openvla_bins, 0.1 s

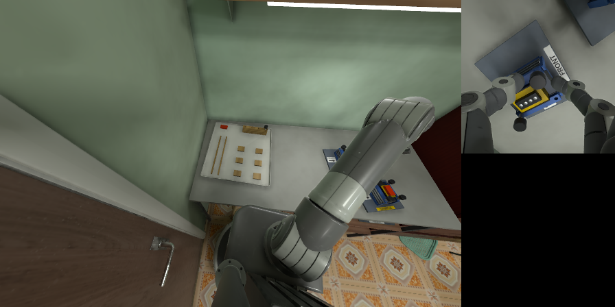R 723 22 841, 0 54 84, -60 67 -43, 37, tips 0 -31 176, 30 124 157, 0 29 178, -30 126 155. Base. Camera 835, 0 -53 -85

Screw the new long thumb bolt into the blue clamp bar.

128 128 128 129 105 91 60 128 128 128 128 128 128 128 128 128 128 128 128 128 128 128
